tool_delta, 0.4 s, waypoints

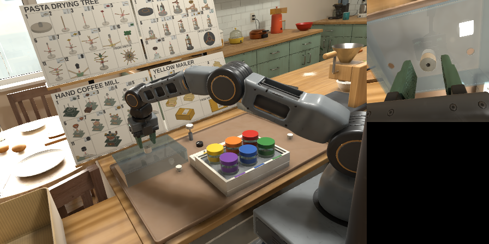R -200 441 861, -8 99 15, 88 0 47, 41. Base. Camera 552, -5 41 91, 99 13 0

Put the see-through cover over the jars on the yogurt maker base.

R498499526500500500500 B500500500
